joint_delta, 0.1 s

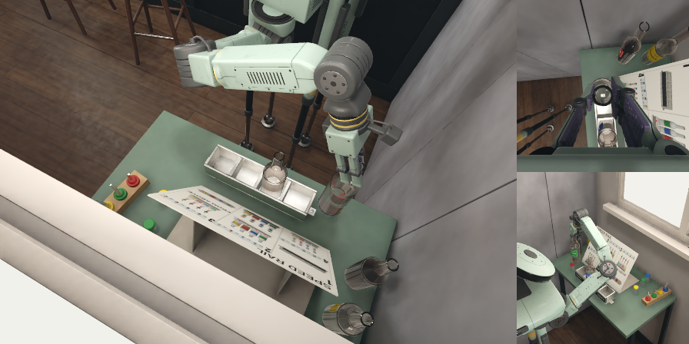R joints 7 112 -61 87 -68 93 2, 577 410 302, 0 43 -90, 100 0 1, 27. Torso joints 573. Base. Camera 932 362 847, -40 -20 -90, -54 84 5

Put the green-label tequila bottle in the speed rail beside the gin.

R594487525587509497558474 B500500500
